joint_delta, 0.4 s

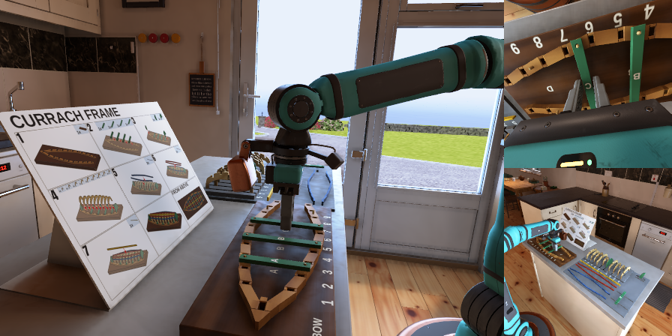R joints -19 -2 106 0 75 22, 599 189 51, 0 0 -100, 5 100 0, 21. Camera 573 828 309, 15 -96 -23, -99 -16 3

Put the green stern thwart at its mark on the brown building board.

R538480472500548462500
